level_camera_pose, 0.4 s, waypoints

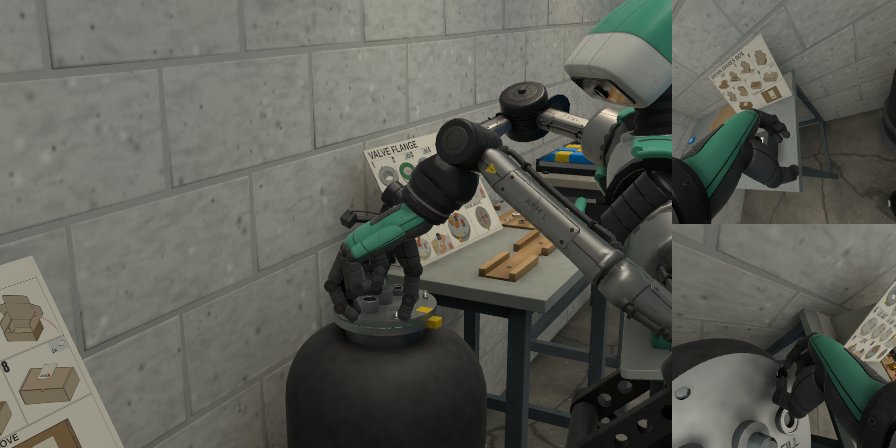R 64 536 1526, 0 100 0, -34 0 94, 7, tips 17 31 107, 18 61 108, 6 45 63, -10 43 56, -22 42 50. L 40 336 871, 1 100 1, 98 -1 -19, 44, tips 15 -17 125, 24 -76 125, 6 -77 125, -10 -40 66, -22 -39 60. Base. Camera 567, -1 26 97, 100 3 0
R516634631500600500466500594007t500500500i500500500m500500500r500500500l500500500 L510584468501600501598499481044t500500500i500500500m500500500r500500500l500500500 B500500500

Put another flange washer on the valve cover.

R516636631500600500465500594000t501504498i501495499m500499501l501499500 L510584468501600501598500480044l500500499
